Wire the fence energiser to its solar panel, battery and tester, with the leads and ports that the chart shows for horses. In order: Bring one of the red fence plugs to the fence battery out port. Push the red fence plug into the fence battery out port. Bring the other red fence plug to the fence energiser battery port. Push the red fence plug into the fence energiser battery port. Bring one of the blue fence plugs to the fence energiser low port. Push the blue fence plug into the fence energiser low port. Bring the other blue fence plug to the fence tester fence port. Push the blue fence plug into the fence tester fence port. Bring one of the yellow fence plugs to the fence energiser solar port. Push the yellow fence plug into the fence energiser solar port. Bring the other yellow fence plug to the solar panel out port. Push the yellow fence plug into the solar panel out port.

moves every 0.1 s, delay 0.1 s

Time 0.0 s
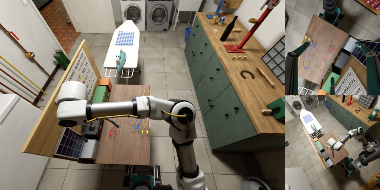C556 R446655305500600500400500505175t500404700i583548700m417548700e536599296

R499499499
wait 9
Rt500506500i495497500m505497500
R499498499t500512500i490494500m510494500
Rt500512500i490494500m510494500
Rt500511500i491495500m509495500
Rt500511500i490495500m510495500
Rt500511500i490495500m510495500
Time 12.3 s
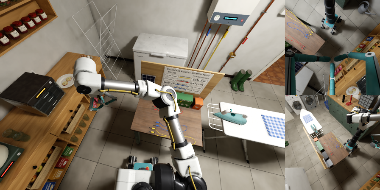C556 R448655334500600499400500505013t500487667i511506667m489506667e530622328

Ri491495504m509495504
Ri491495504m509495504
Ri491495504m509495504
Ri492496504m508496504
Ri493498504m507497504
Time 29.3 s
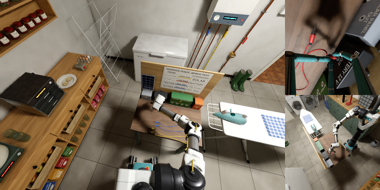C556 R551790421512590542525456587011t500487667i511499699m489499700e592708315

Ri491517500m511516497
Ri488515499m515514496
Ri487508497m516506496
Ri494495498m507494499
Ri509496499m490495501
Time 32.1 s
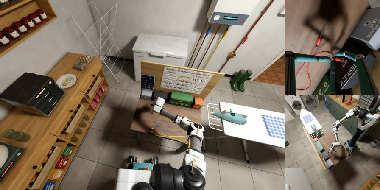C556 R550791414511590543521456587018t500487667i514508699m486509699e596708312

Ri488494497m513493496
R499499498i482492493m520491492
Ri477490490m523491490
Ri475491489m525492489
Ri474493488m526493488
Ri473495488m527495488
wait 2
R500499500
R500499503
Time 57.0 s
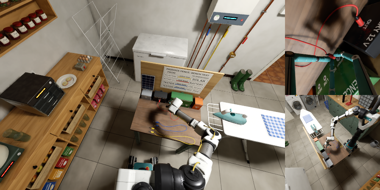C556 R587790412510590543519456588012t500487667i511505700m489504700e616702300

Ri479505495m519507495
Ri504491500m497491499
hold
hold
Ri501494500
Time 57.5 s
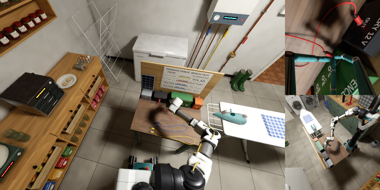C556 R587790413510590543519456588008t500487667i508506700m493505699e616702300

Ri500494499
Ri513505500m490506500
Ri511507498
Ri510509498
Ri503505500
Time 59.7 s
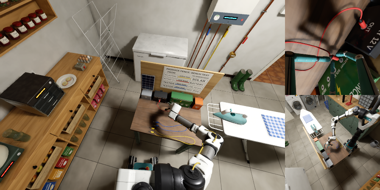C556 R585792408512585551519447583023t500487667i517510699m483510699e619704294

hold
hold
Ri490494500m510494500
R499499500
hold
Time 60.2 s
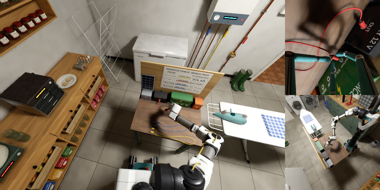C556 R585792407512585552519447582020t500487667i515509699m484509700e620704293

Ri492495499m507496499
Ri488494498m511495498
Ri484493497m515494496
Ri481493495m518494494
R499500498i478493492m521495492
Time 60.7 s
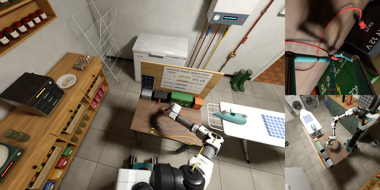C556 R585792408512585552519447582012t500487667i511505702m489504701e619704294

Ri477494491m524496491
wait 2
R498501494
R497501490
R496502484
R495503480
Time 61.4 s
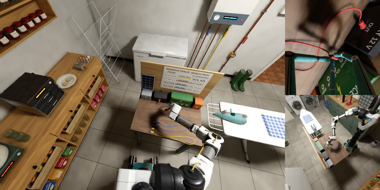C556 R585792406512585552519447583011t500487667i511504702m490504701e620705292

R495500481
R496500484
R497499489
hold
hold
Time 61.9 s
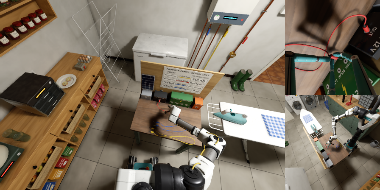C556 R584793401512585552519447582011t500487667i511503701m490504701e622705289

hold
hold
R498499496499500500500
R497499492498500500500
R495499484495500501500
R494499478493500501500
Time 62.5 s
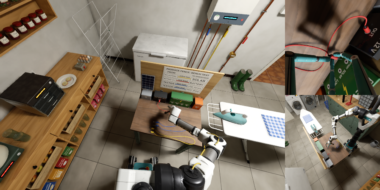C556 R583793399512585551519448583011t500487667i511503701m490504701e622705289

R494503476492500502500
R494507478493500502500
R496511484495500501500
R497513490
R498512495
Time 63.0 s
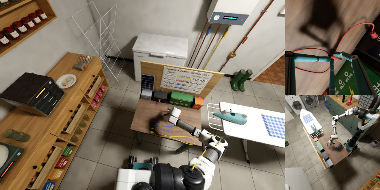C556 R582796391510590543520456587011t500487667i511503701m490504701e624705288

R498510498
R499506499
R499503499
hold
hold
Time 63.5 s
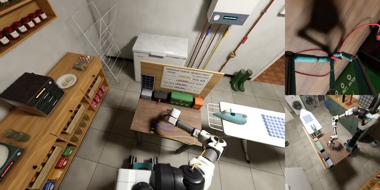C556 R581799391510590543520456587011t500487667i511503701m490504701e623706288

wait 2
Ri513507500m487507500
Ri513508499m487508499
Ri513507499m487507499
Ri507504500m493504500
Ri498501500m501500500
Ri495500499m504499500
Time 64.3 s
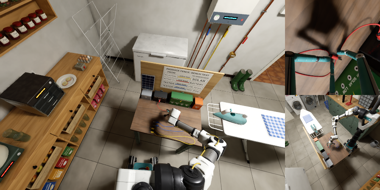C556 R581799391510590543520456588032t500487667i525511701m476512700e623706288

hold
hold
Ri499500500
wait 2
R499496499e502495502
R499492499
R499485499
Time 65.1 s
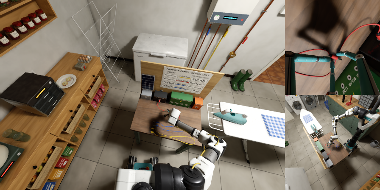C556 R581799391510590543520456587026t500487667i519511700m480511700e623706288

R499478499
R500471498
R499466498
R499466497
R498468497
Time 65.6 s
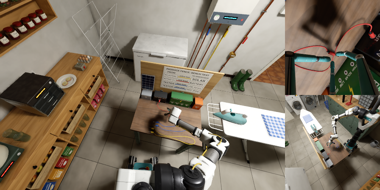C556 R581792391510590543520456587026t500487667i519511700m480511700e625702288

R498475497
R498481498
hold
hold
hold
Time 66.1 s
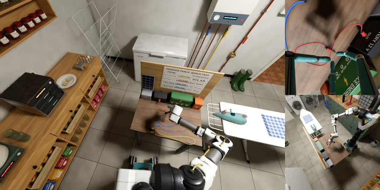C556 R581783390510590543520456587026t500487667i519511700m480511700e627699287

hold
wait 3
R499501499500501500500
R498505499
R498513500500502500500
R497521500500503500500
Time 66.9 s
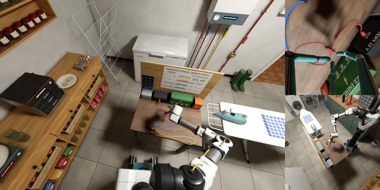C556 R581783390510590543521456587026t500487667i519511700m480511700e627699287

R497529501500504500500e490512504
R497534501500504500500
R498532501
R497528499500502500500
R498521499
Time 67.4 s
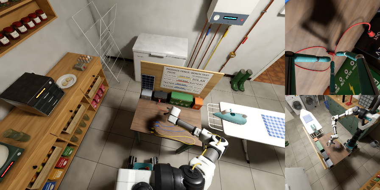C556 R581793391512590542525457587026t500487667i519511700m480511700e623704289

R499515499
hold
hold
hold
hold
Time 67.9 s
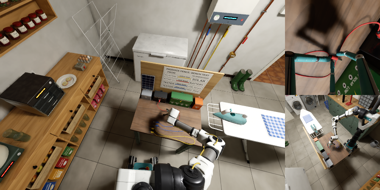C556 R581800391512590542526456586026t500487667i519511700m480511700e621707289

hold
Ri488494500m512493500
hold
hold
Ri493496499m507497499
Ri489495497m511495497
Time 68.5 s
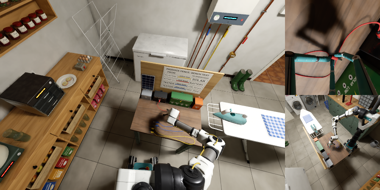C556 R581800391512590542526456586014t500487667i512506701m488506701e621707289

Ri485493496m515494496
Ri482492494m519494494
Ri479493492m522494493
Ri476494490m525495491
hold
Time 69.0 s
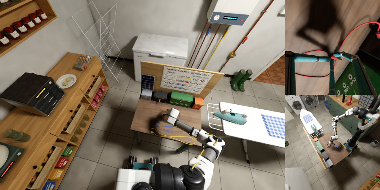C556 R581799391512590542526456586011t500487667i511503701m489503701e621707289

hold
R499496498
R499491498
R499481499
R499472501
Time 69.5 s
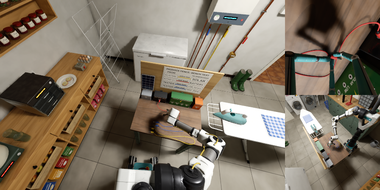C556 R581799390512590542526457586011t500487667i511502700m490503701e622706289

R501466506500498500500
R504466511500496500500
R508478520500495500500e503486509
R508492526e496492513
R507502525500497500500
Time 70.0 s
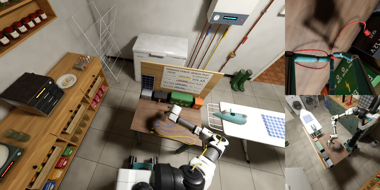C556 R582788394511590542523456587011t500487667i511502700m490503701e624702290

R504506519
R502504511
hold
R500500501501500499500
R500499500
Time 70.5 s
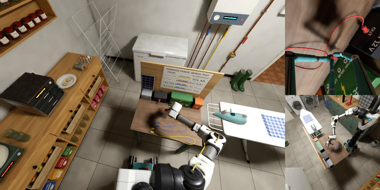C556 R584790401510590542521457588011t500487667i511502700m490503701e621702293

hold
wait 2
R499498501500501500500
R500498504500502500500
R501498508500505500500
R501498512500507500500
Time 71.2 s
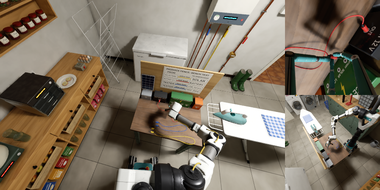C556 R584790401511590543521456587011t500487667i511502700m490503701e621702294

R501498513500507500500
R501497513500506500500
R502497512
R502497511
R502497509
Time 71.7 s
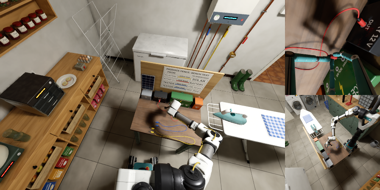C556 R585790406514590541528456585011t500487667i511502700m490503701e617703297

R501498508
R500498505
hold
hold
hold
